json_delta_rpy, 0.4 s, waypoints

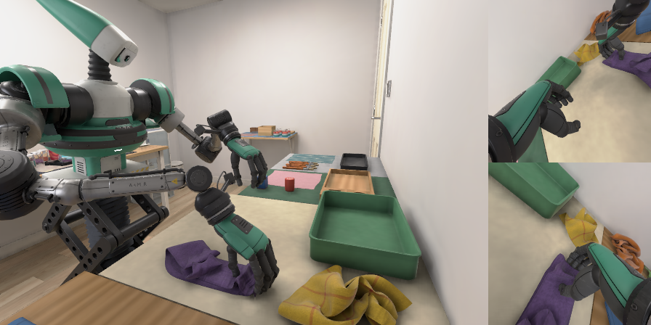R 631 -165 16, -5 0 -100, 100 5 -5, 46, tips 15 17 124, 21 79 125, 4 75 125, -13 75 122, -28 77 109. L 518 80 128, 10 -5 -99, -95 29 -10, 42, tips 15 -18 125, 21 -75 126, 4 -75 125, -12 -76 121, -27 -78 109. Base. Camera 813 -562 352, -42 88 -22, 91 42 -4

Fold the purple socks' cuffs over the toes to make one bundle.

{"right": {"position": {"x": -7.8, "y": -0.6, "z": -3.3}, "rotation": {"roll": 0.1, "pitch": 1.2, "yaw": 0.0}, "grip": 0.34, "thumb": {"thumb_x": -0.1, "thumb_y": 6.4, "thumb_z": 0.0}, "index": {"index_x": 0.0, "index_y": -6.0, "index_z": 0.0}, "middle": {"middle_x": 0.0, "middle_y": -8.1, "middle_z": 0.0}, "ring": {"ring_x": 0.0, "ring_y": -9.7, "ring_z": 0.0}, "little": {"little_x": 0.4, "little_y": -8.3, "little_z": 0.0}}, "left": {"position": {"x": 0.4, "y": 0.0, "z": -0.1}, "thumb": {"thumb_x": -0.1, "thumb_y": 0.2, "thumb_z": -0.2}, "index": {"index_x": 0.0, "index_y": -0.4, "index_z": -0.3}, "ring": {"ring_x": 0.0, "ring_y": -0.1, "ring_z": 0.0}, "little": {"little_x": 0.1, "little_y": -0.1, "little_z": 0.0}}}
